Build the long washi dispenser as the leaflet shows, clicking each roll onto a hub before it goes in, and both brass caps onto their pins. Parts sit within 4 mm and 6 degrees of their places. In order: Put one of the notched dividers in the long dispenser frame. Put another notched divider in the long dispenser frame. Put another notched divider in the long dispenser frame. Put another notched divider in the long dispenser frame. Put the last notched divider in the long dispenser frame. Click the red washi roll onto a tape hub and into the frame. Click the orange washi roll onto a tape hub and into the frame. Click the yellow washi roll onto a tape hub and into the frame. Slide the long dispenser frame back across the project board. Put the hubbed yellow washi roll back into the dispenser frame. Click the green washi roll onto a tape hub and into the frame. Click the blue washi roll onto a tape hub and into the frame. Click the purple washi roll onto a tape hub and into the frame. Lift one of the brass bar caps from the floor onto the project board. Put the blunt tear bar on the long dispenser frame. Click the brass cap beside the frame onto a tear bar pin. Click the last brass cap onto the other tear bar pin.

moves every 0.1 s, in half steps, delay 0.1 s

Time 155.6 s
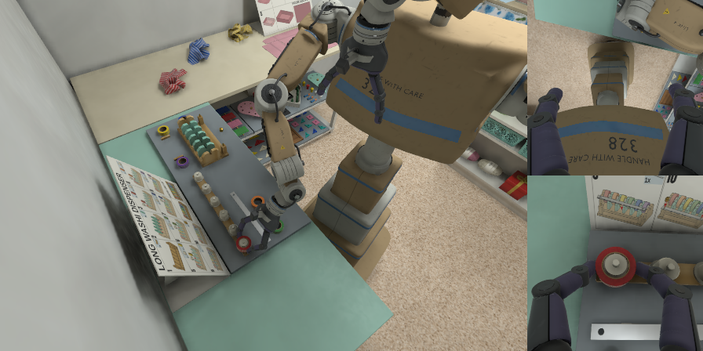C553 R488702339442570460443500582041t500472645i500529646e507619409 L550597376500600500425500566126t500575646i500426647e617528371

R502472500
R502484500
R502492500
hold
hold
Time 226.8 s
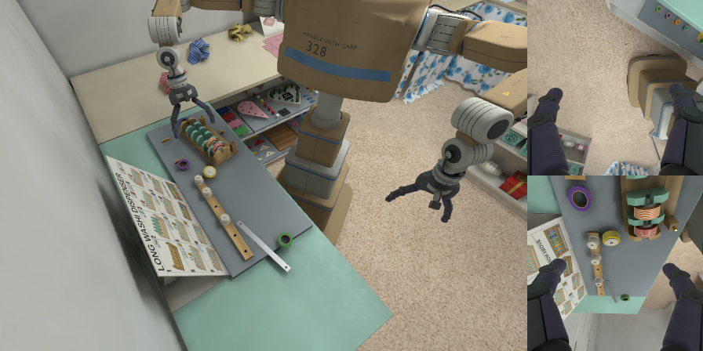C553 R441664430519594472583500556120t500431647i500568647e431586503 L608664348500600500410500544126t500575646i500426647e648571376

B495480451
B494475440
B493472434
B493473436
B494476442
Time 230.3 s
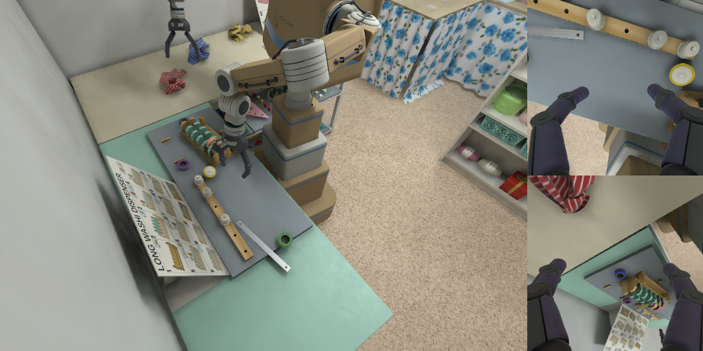C553 R410664546498594466600500493120t500431647i500568647e446586610 L477676392493598480418505556070t500547646i500460647e524580386

L458508537490466515500t500501500i500507499
L456510538490466515500t500497500i500501500
L456510536490466517500t500494499i500507499
L460514535490466519500t500497499i500498500
L460516535491466521500
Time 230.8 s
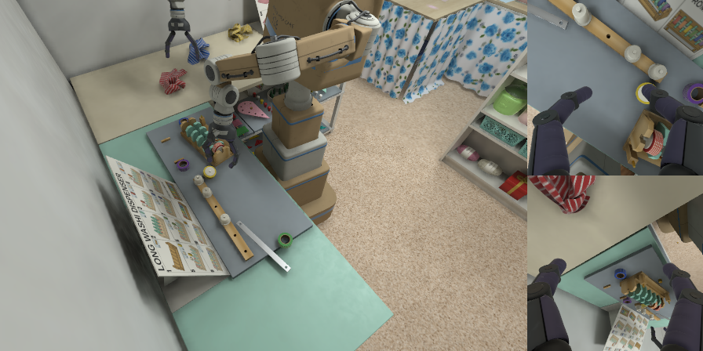C553 R410664546498594466600500493120t500431647i500568647e446586610 L464678402488594468404497527059t500539646i500464647e510585399

L462520535491466521500
L464524533491468521500i500498500
L469532526492472519500
L474536521492476519500
L482538516494480517500
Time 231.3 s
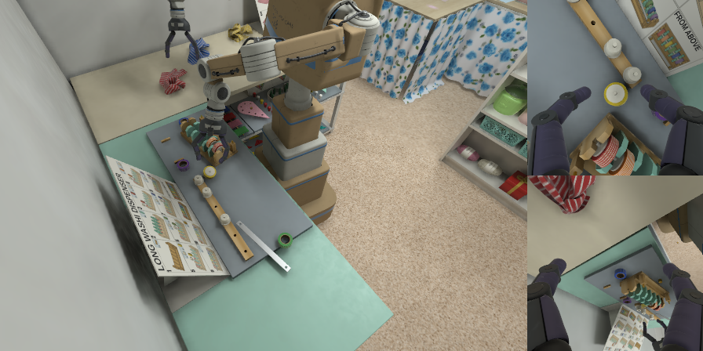C553 R410664546498594466600500493120t500431647i500568647e446586610 L454685410483588456402480498060t500539646i500462646e501594414

L491536511495486513500
L498528504
L502520500498498504500
L504510500
hold
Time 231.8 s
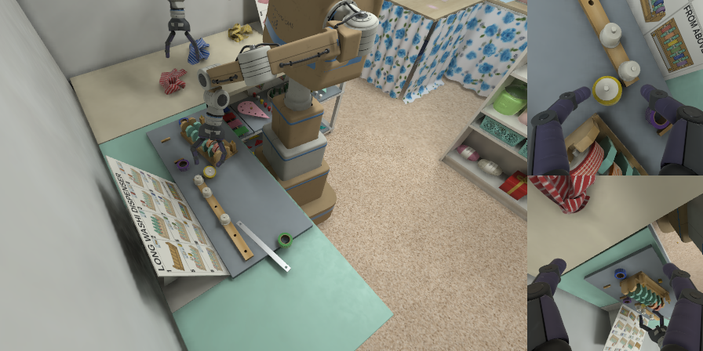C553 R410664546498594466600500493120t500431647i500568647e446586610 L450694413480585451405471488061t500539646i500462646e499603422

hold
hold
L502506500
L502516500
L502526500
L502532500500500500500
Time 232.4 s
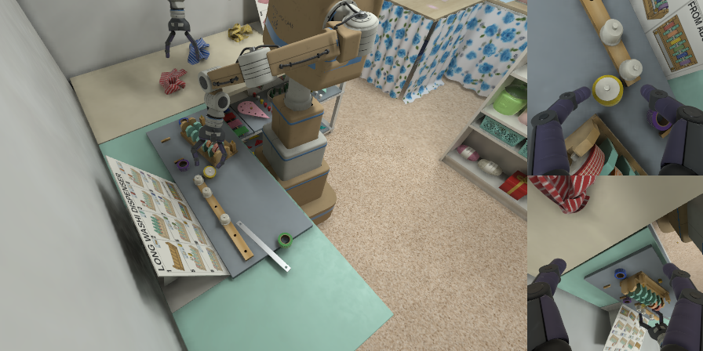C553 R410664546498594466600500493120t500431647i500568647e446586610 L450697413480585451405471488061t500539646i500462646e499606424

L504534498
L504530500t500495500i500505500
L504522500
L504514500t500495500i500505500
Lt500499500i500502500
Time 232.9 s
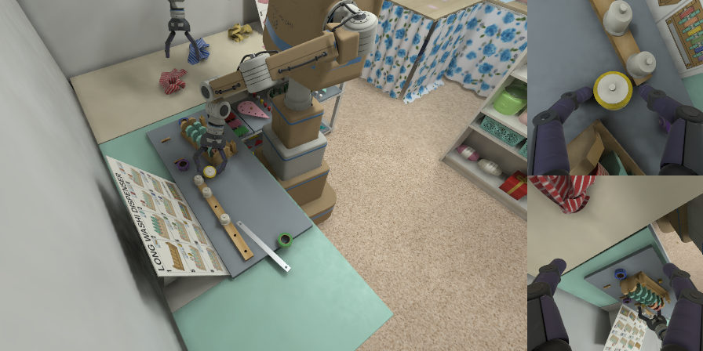C553 R410664546498594466600500493120t500431647i500568647e446586610 L450705413481585451405471488054t500536646i500465646e500611427

Lt500493499i500510498
Lt500488498i500518496
Lt500488498i500517496
Lt500485496i500522494
Lt500485496
Lt500483496i500523493
